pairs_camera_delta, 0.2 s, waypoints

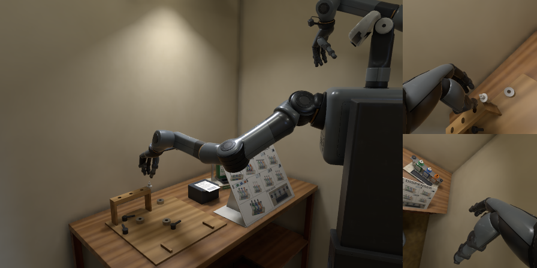R 540 -322 1209, 36 93 3, -11 1 99, 96, tips 17 -13 122, 29 106 123, 6 107 125, -18 107 121. L -239 181 1281, -14 97 21, 63 25 -73, 23, tips 17 -27 123, 25 -67 125, 6 -66 125, -13 -40 67. Base. Camera 653, -1 -97 -23

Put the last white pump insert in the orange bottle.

R: position x=+0 y=+0 z=+0 rotation rx=+0.5 ry=+0.5 rz=+0.5 thumb thumb_x=+0 thumb_y=+0 thumb_z=+0 index index_x=+0 index_y=+0 index_z=+0 middle middle_x=+0 middle_y=+0 middle_z=+0 ring ring_x=+0 ring_y=+0 ring_z=+0 | L: position x=+1 y=+24 z=+12 rotation rx=+0.2 ry=+0.4 rz=+0.3 grip=+1 thumb thumb_x=+0 thumb_y=+0 thumb_z=+0 index index_x=+0 index_y=-1 index_z=+0 middle middle_x=+0 middle_y=-1 middle_z=+0 ring ring_x=+0 ring_y=+0 ring_z=+0 | base forward=+0 left=+0 turn_left=+0.0
